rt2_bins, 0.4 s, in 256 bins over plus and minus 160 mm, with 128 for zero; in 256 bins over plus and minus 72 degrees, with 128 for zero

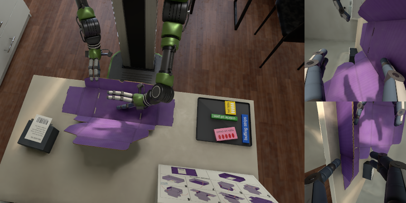R 383 -119 68, 88 15 -45, 45 7 89, 70, tips 0 -45 145, 12 43 147, -12 43 147. L 500 -1 85, 9 -98 -16, -1 16 -99, 126, tips 0 72 147, 12 -74 147, -12 -74 147. Base. Camera 879 193 1034, -39 -3 -92, -12 99 2

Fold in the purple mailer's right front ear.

0 144 112 135 129 122 135 113 128 128 128 128 128 128 128 128 128 128 128 128 128 128 128 0 128 128 128 128 128 128 128 128 128 128 128 128
